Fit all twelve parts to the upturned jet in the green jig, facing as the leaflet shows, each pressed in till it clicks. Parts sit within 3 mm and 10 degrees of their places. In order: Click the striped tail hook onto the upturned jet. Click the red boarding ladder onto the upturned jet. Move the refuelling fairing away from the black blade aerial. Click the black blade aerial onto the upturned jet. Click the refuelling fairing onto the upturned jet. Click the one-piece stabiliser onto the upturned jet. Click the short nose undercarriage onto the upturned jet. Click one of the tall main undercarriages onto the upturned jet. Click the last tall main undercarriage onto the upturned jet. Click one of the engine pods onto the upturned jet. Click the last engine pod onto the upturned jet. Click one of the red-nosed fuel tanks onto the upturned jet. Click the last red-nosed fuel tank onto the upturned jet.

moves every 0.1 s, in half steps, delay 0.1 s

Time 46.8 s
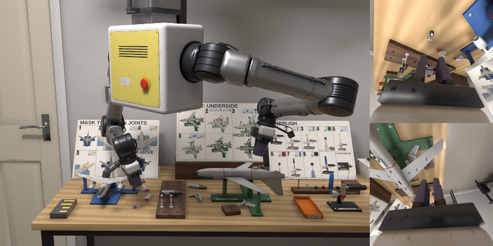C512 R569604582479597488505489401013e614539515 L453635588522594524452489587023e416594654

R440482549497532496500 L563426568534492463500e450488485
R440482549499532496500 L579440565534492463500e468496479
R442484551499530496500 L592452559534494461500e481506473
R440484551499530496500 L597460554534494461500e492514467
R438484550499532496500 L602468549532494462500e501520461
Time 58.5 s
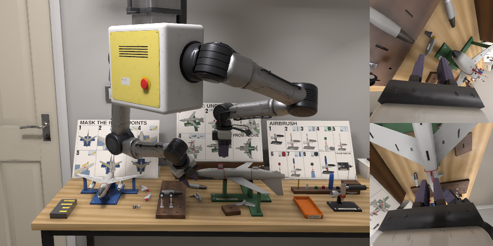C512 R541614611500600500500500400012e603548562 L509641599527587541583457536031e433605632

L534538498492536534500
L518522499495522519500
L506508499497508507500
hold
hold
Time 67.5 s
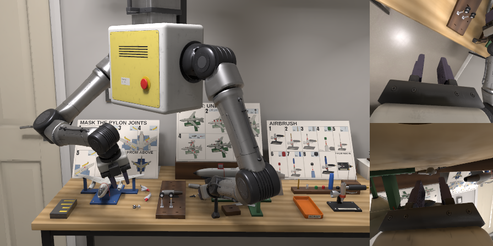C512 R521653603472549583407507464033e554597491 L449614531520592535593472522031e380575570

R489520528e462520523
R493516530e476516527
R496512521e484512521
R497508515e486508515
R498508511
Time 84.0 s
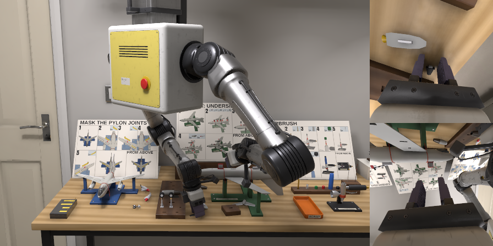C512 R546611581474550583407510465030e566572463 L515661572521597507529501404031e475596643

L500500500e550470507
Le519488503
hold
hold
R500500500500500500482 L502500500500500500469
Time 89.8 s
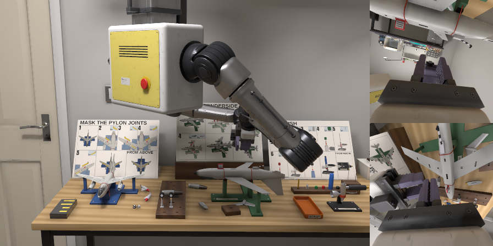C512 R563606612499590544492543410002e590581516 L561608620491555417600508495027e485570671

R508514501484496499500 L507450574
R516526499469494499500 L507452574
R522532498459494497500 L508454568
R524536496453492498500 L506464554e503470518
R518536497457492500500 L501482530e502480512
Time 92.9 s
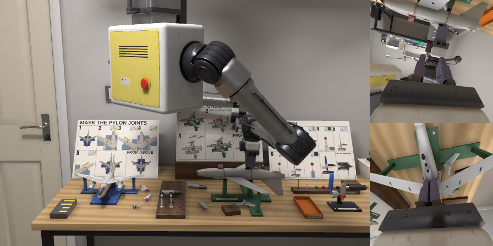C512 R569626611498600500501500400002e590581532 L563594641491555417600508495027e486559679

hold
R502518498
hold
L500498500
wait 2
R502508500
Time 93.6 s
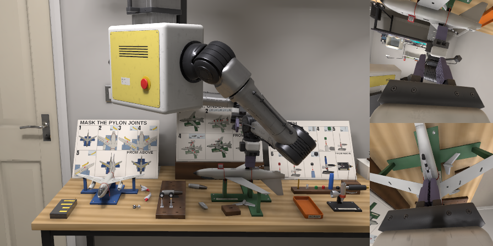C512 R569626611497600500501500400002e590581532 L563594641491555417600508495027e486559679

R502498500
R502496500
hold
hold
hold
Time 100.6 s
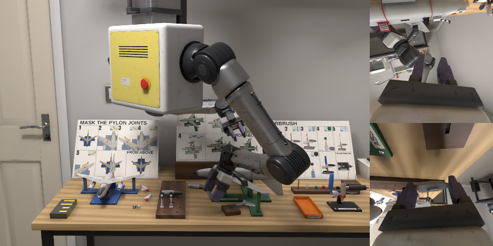C512 R529643579444583494527511405070e584584505 L558598621542555428587452513031e459575679

R556434463496508558500 L478510437522478451500
R555436468496508556500 L479510439522478453500e439578430
R558438473495506552500 L481508442525478457500e433594398
R563434476495506554500 L483510440529476458500
R569428486496506558500 L483512440533472457500
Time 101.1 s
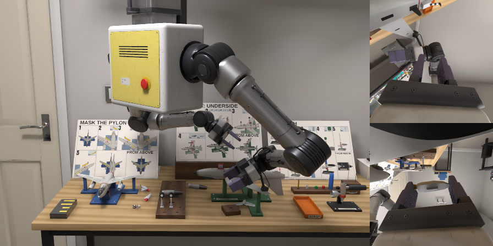C512 R543627570413549496514517403070e589576496 L553601605574544449558420514031e446590665

R566426504495506562500 L484512436535468459500
R557426532493506564500 L488514431538466461500
R537436558495504560500 L498516435540466462500
R509456570495502554500 L510516443537466469500
R492476558497502539500 L513512459527474481500
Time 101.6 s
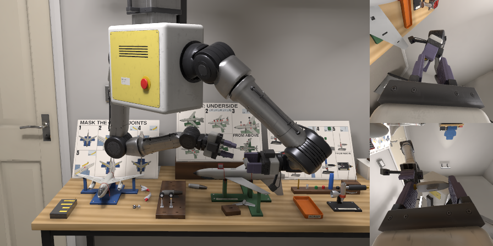C512 R558608575400496500499516401070e590577501 L550604588596522484521402495031e428607619

R493492530497502519500 L507508481513488492500
R500498510
hold
hold
hold
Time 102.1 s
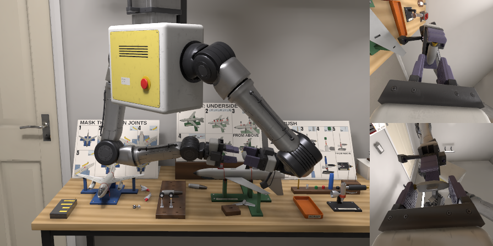C512 R557605583402479501496514401070e587582509 L552605583599514498513402486031e426607597

L514502499500498500500
L524502498500496500500
L528502497
L524504500
L520502500
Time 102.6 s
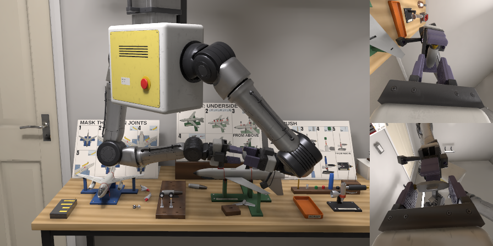C512 R557605583402479501496514401070e587582509 L556606582599514499513402486031e429607595

L516502499
L510500500
hold
hold
hold
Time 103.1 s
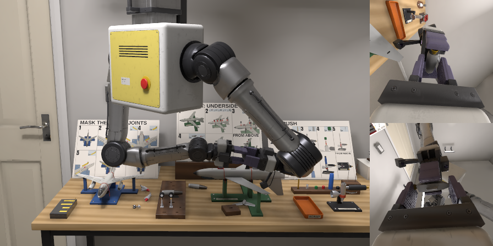C512 R557605583402479501496514401070e587582509 L559606582599514499514402486031e433607595

L500500500498500500469
hold
L500500500500500500500
hold
hold
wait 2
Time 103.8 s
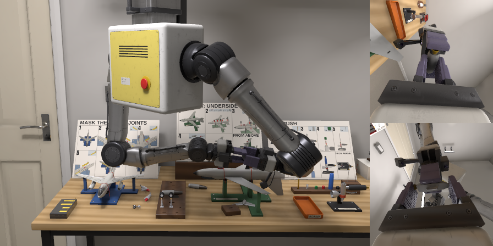C512 R557605583402479501496514401070e587582509 L559606582599514499514402486020e433607595

hold
hold
hold
R500500500500500500510
R500500500500500500508
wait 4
R508502501
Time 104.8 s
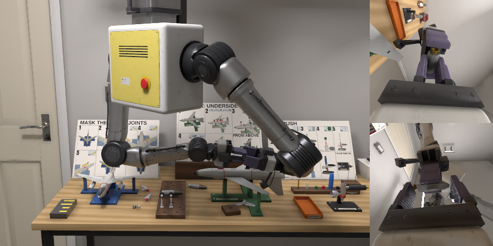C512 R557605583402479501496514401078e587582509 L559606582599514499514402487020e433607595

R524506500
R535506490
R533506470
R522506453 L492500510508502509500
R505502446 L477496529525504524500e499508573
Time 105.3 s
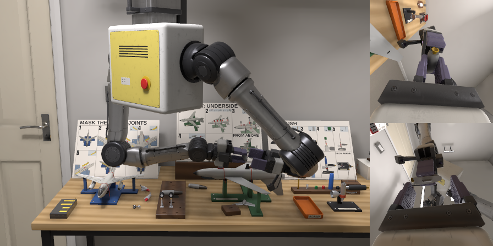C512 R564606577402479501496514401078e588580506 L559606583599516499516403484020e433608597

R493498461 L464490549537510538500e508506612
R494500479 L457490556543516545500
R499500496 L454490559545520549500
L452488561546524551500
L453488563542528551500
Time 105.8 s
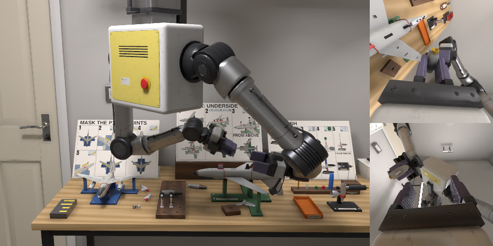C512 R564606571402479501496514401078e588579501 L547603598584554500545429445020e438606630

L455490565538532552500
L459492566536536550500e549462601
L466498569534540551500e547456593
L487514553528542552500e562456572
L518536521524544553500e586464539
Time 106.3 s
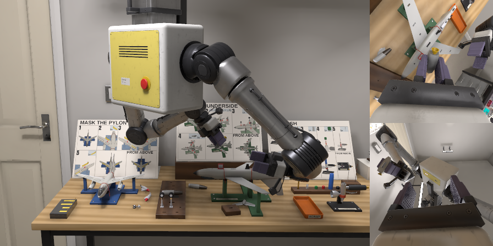C512 R563606571402479501496514401078e588579501 L538602614554584500545471416020e448598652

L538550487519546551500
L541550470515548550500
L537546467510546547500
L535540467505542542500e599460494
L524528473503532530500e578456506
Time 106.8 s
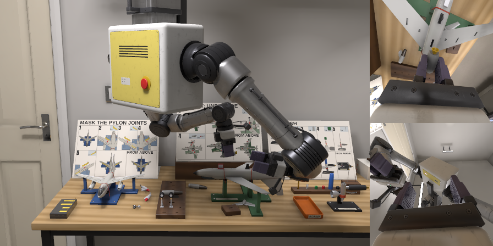C512 R564606571402479501496514401078e588579501 L548616608506600500507499400020e480587655

L511510492501514514500e538474507
L500502498
hold
hold
L505508505
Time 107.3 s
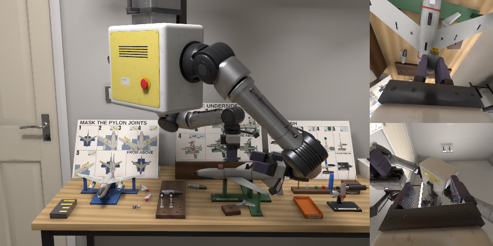C512 R564606571402479501496514401078e588579501 L549617607500600500500500400020e484584656

L508516511
L508518513
L508518513
L508518511
L506518511
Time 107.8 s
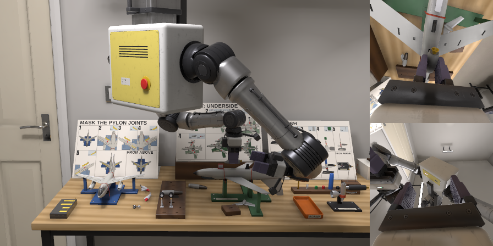C512 R564606571402479501496514401078e588579501 L551622610500600500501500400020e484584656

L503520508
L502524502
L500518500
L500510500
L500506502
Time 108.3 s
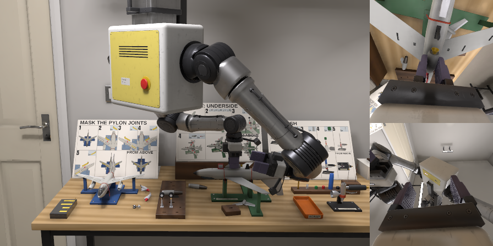C512 R564606571402479501496514401078e588579501 L552627611500600500501500400020e483585656

L502504500
L500502500
hold
L498502498
hold
L500504498
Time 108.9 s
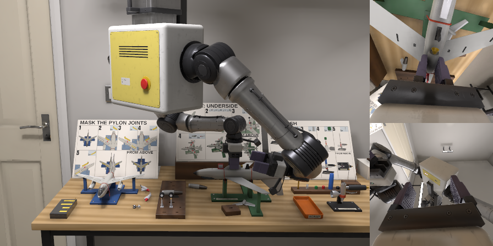C512 R564606571402479501496514401078e588579501 L552628611500600500501500400020e483585655

hold
L498504498
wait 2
L498504498
L500508498
L500514498
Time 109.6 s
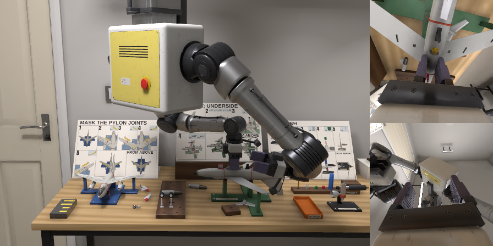C512 R564606571402479501496514401078e588579501 L552628611500600500501500400020e483585655

L500518498
L498518498
hold
hold
L500506498
L500498498
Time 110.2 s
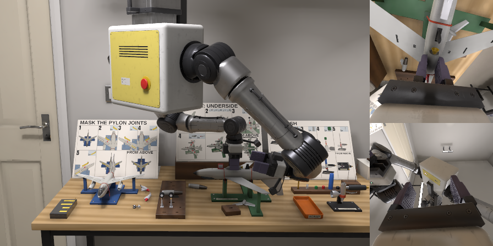C512 R564606571402479501496514401078e588579501 L552628611500600500501500400020e483585655

L500496498
hold
hold
L500496498498502500510
L500496498498502500506
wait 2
L500496500500500500500
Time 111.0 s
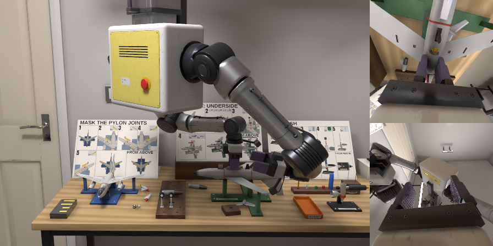C512 R564606571402479501496514401078e588579501 L552628611500600499500499400028e483585655

hold
L500496500
L500480500
L494458501502498498500
L469446499510486488500e480504512
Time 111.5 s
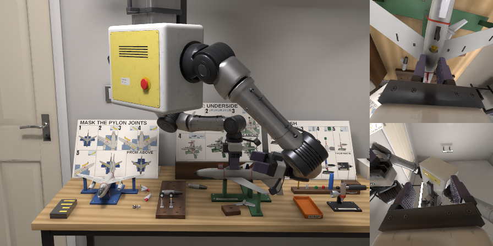C512 R564606571402479501496514401078e588579501 L552626611500600499500499400026e483584656

L442444492516474479500
L421454480520470474500
L421468468521468470500
L434502451520466466500
L454536437518468464500
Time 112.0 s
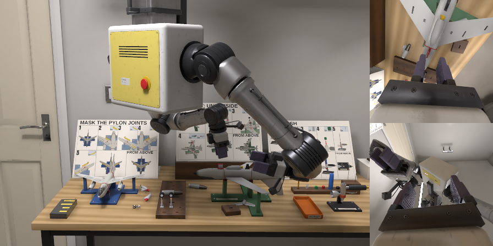C512 R564606571402479501496514401078e588579501 L535613606521596518526512404026e472590656

L487562437516470465500e476544435
L517576446514470463500
L539582458511472461500
L554582470511474459500
L565578480511474457500
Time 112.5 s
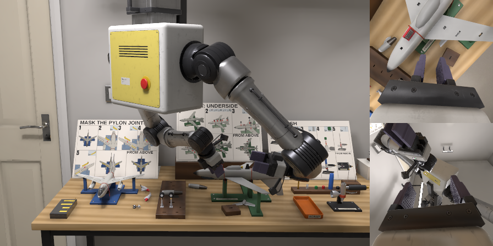C512 R564606571402479501496514401078e588579501 L537631592544580540556510418026e470599639

L570572485509478458500
L570562493505482460500
L563552499504484465500
L538530499502492479500
hold
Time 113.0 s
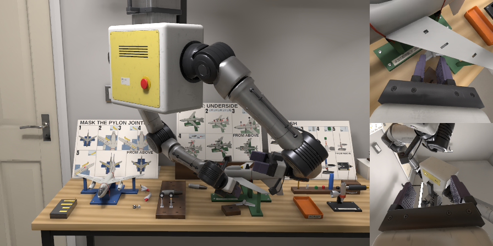C512 R564606571402479501496514401078e588579501 L553647589560560554571493430026e475601626

hold
hold
hold
hold
L500502502500498500500
L502502502
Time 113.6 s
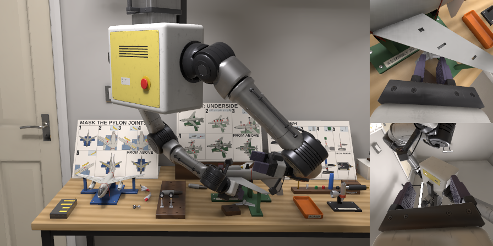C512 R564606571402479501496514401078e588579501 L555648589561558554571491430026e476601624

hold
hold
hold
L512512510
L522522522
L525522524
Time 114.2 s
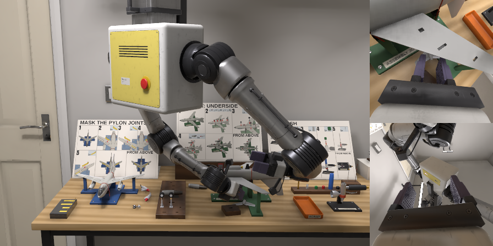C512 R563606571402479501496514401078e588579501 L556650590560558555571491430026e476601624

L519518517
L514516512
L512514512
L512510512
L512508508
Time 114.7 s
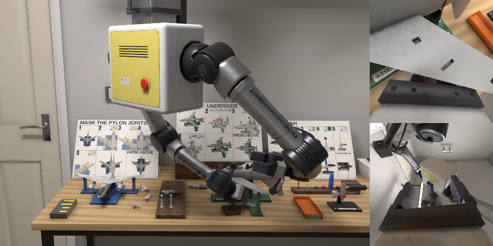C512 R564606571402479501496514401078e588579501 L561655595560558555571491431026e479600624

L509508506
L507506507
hold
L500502502
hold
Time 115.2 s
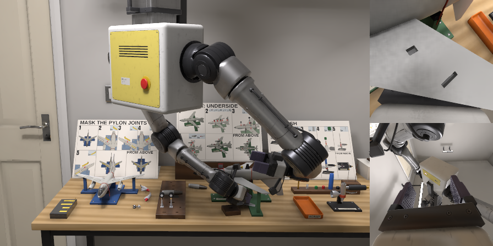C512 R564606571402479501496514401078e588579501 L564656597561558555571491430026e480599623

hold
L498502500500500500496
hold
L498502500500500500496
L500502500500500500496
hold
L500502500500500500496
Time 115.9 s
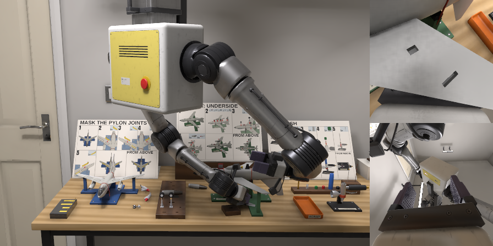C512 R564606571402479501496514401078e588579501 L563656597561558555571491430018e480599623

hold
L500502502500500500496
hold
L500502502500500500496
L500502500500500500505
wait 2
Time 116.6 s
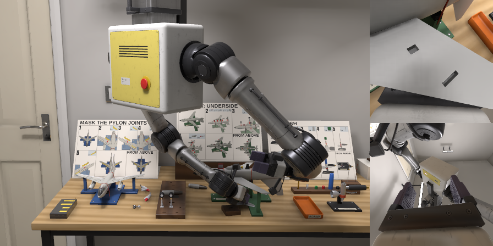C512 R564606571402479501496514401078e588579501 L563656597561557555571491431014e480599623

L495498497
L490492492
L485488486
L483482483500500500505
L476476478
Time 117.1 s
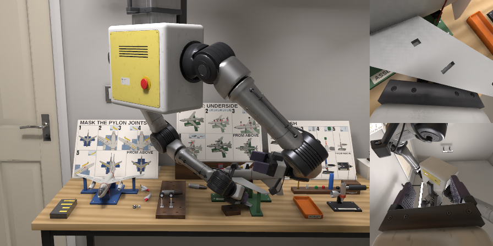C512 R564606571402479501496514401078e588579501 L561653594561558555571491430012e478600624

L471472475
L464470470e487506504
L458468469
L435470477500500500500
L409478490
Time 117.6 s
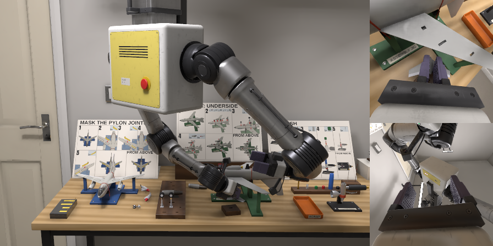C512 R564606571402479501496514401078e588579501 L549645587561558554571491430012e472602626

L396498509
L402520522
L423542524
L444552518
L471534509
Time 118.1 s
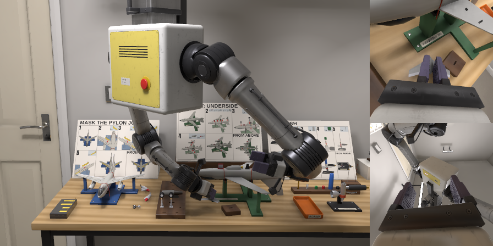C512 R563606571402479501496514401078e588579501 L527650590561558555571491430012e458604632

L491512504
hold
hold
L495508495
L492514489
